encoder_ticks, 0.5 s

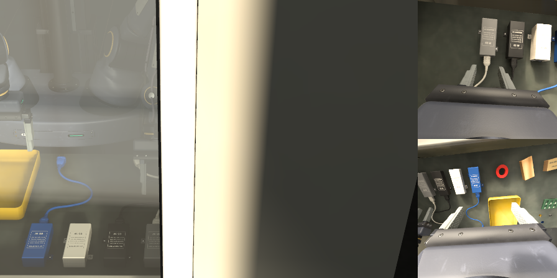R joints -26 40 1 72 -19 78 32, 512 -37 267, 0 0 -100, 0 -100 0, 110. L joints 17 23 0 129 -129 11 105, 440 289 91, 50 0 -87, 0 -100 0, 50. Torso joints 447. Camera 1757 357 1106, -83 3 -55, 2 100 3
1747,2499,2054,2872,1836,2937,2417,110,2241,2306,2052,3517,575,2168,3243,50,447

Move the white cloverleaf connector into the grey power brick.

1747,2498,2054,2872,1836,2936,2417,110,2027,2260,1832,3519,761,2089,3095,50,447
